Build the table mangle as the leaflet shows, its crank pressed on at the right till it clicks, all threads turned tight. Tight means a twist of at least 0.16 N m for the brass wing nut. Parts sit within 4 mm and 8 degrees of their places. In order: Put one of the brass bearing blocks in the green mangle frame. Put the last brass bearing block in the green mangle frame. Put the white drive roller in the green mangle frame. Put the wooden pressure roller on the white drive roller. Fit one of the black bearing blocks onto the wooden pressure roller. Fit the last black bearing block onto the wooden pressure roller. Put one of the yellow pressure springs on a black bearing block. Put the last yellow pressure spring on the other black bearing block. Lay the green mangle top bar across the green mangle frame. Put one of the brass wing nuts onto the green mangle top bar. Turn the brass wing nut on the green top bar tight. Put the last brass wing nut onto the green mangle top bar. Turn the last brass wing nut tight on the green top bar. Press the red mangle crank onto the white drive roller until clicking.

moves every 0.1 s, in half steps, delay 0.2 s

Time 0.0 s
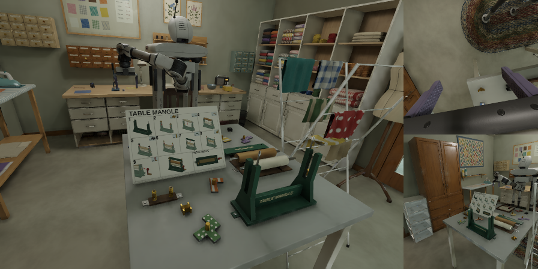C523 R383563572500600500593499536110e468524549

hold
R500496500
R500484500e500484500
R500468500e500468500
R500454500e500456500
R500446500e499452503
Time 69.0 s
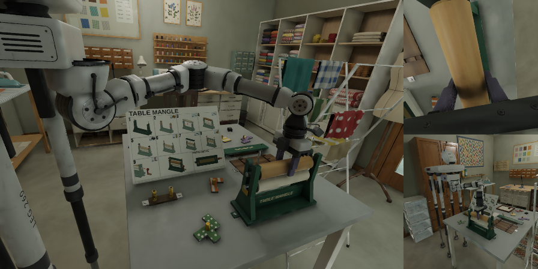C523 R575591389500600500535500407048e495520429

R500500500500500500517
hold
hold
hold
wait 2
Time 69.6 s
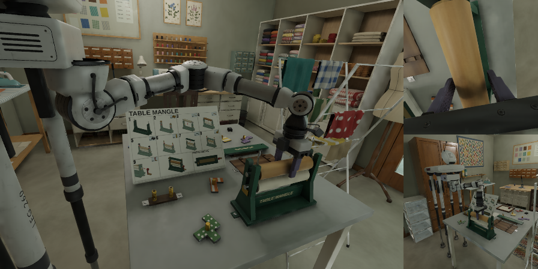C523 R575591388500600500536500407065e495520429

R498492501
R500476500
R500456500
R500440500
R493428508501506502500
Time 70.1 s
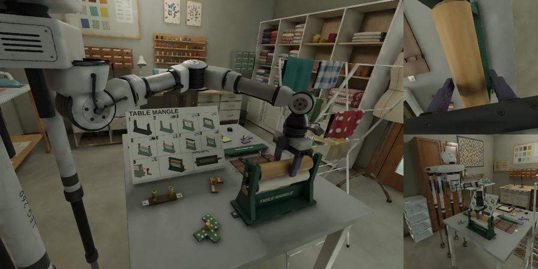C523 R575588388500600500536500407065e495518429

R483422520501520502500
R470422538501530502500
R454428555502532504500
R444438570502530504500
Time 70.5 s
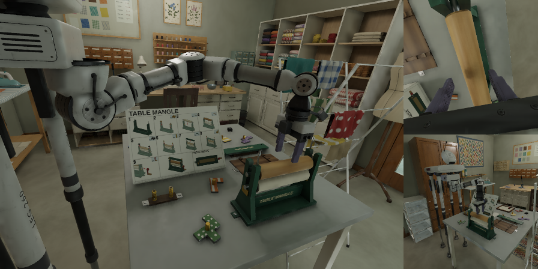C523 R574575390499600501530501405065e493512429

R437446578501528502500
R434456582501524502500
R432460583499522503500
R432466583499522503500
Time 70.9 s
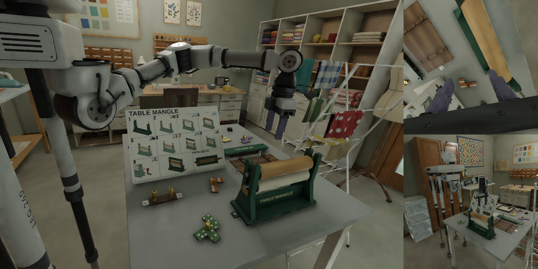C523 R563562404498600502508502400065e480506437

R432472585499520503500
R430476586499520503500
R430478586499520503500
R429482584499520503500
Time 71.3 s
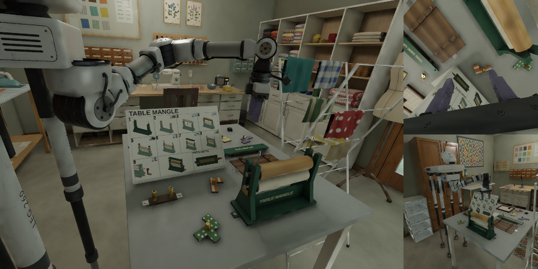C523 R549554421498600502493502400065e464503445

R427486585499518503500
R427490585498520501500
R427494585498520501500
R427498585501520502500
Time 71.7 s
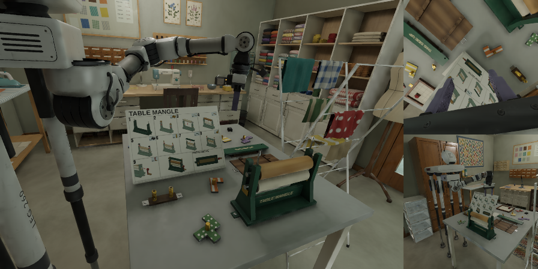C523 R534550439497600501479500402065e447503450

R425502586501520502500
R425508586498520501500
R424510584498520501500
R426514584498522501500
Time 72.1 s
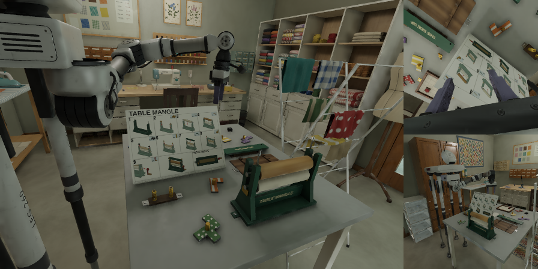C523 R519550456496600501464500407065e432506453

R427520581498522501500
R427528581500522500500e444502493
R426532579500522500500e448500491
R427536576500522500500e452512494
